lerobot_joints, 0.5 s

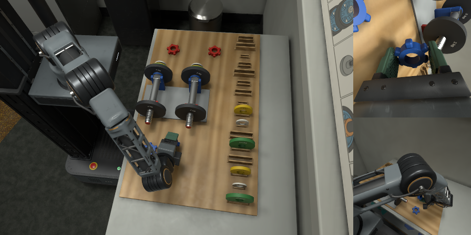R joints 46 64 78 40 84 -58, 446 -225 84, 8 83 -55, 12 54 83, 57. Torso joints 541. Base. Camera 575 -585 1006, -12 45 -89, 99 12 -7
{"j1.pos": 45.8, "j2.pos": 63.9, "j3.pos": 78.2, "j4.pos": 39.8, "j5.pos": 84.3, "j6.pos": -58.2, "grip.pos": 61, "t1.pos": 541.2, "forward.pos": 0.0, "left.pos": 0.0, "turn_left.pos": 0.0}

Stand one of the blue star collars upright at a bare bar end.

{"j1.pos": 52.3, "j2.pos": 69.9, "j3.pos": 84.2, "j4.pos": 41.5, "j5.pos": 104.3, "j6.pos": -71.9, "grip.pos": 50, "t1.pos": 541.3, "forward.pos": 0.0, "left.pos": 0.0, "turn_left.pos": 0.0}
